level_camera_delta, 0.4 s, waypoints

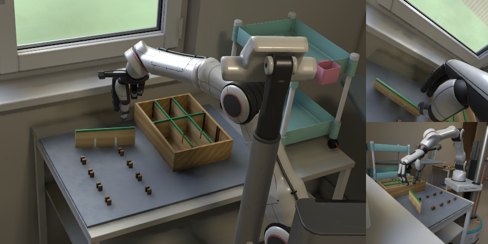R -105 1062 1680, 0 100 1, -27 -1 96, 24, tips 21 44 176, 33 89 178, 9 89 178, -14 57 93, -30 55 85. Base. Camera 1945, 5 54 84, 100 -9 0

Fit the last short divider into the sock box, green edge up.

R452518482499504500499t500500500i500500500m500500500r500500500l500500500 B500500500
